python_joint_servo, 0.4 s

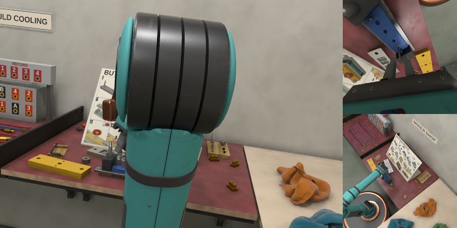R joints -33 -23 129 18 63 -60, 359 270 90, 2 34 -94, -100 6 0, 21. Base. Camera -396 -253 444, 87 42 -24, 46 -88 11
arm.servo_j([-0.584, -0.401, 2.244, 0.310, 1.101, -1.042])
arm.gripper.move(0.021)
base.move(0.000, 0.000, 0.000)

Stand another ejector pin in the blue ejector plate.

arm.servo_j([-0.390, -0.358, 2.123, 0.331, 1.235, -1.209])
